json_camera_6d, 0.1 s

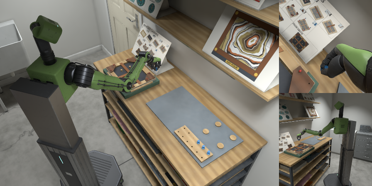R 130 -193 1859, 19 70 69, 67 -60 44, 1, tips 15 38 124, 24 52 126, 6 55 125, -10 42 57. Base. Camera 1294, -6 -72 -70
{"arm": {"position": [0.130, -0.193, 1.859], "rotation": [-0.719, -0.378, 0.584, 0.670, -0.601, 0.436], "gripper": 0.001, "thumb": [0.015, 0.038, 0.124], "index": [0.024, 0.052, 0.126], "middle": [0.006, 0.055, 0.125], "ring": [-0.010, 0.042, 0.057]}, "base": [0.000, 0.000, 0.000]}

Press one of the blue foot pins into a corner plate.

{"arm": {"position": [0.104, -0.175, 1.853], "rotation": [-0.731, -0.368, 0.575, 0.656, -0.609, 0.446], "gripper": 0.000, "thumb": [0.016, 0.045, 0.122], "index": [0.023, 0.049, 0.124], "middle": [0.006, 0.052, 0.124], "ring": [-0.010, 0.042, 0.057]}, "base": [0.000, 0.000, 0.000]}
